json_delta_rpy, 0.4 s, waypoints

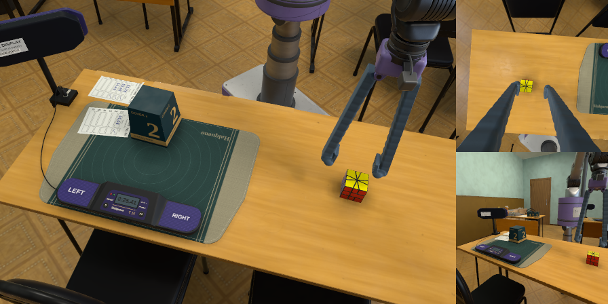R 704 -452 127, 3 -5 -100, -81 -59 0, 89. Camera 947 -1011 846, -48 36 -80, 59 81 1

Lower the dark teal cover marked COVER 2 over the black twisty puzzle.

{"arm": {"position": {"x": -73.8, "y": -44.7, "z": 41.1}, "rotation": {"roll": 0.6, "pitch": 0.7, "yaw": 0.1}, "grip": 0.51}}
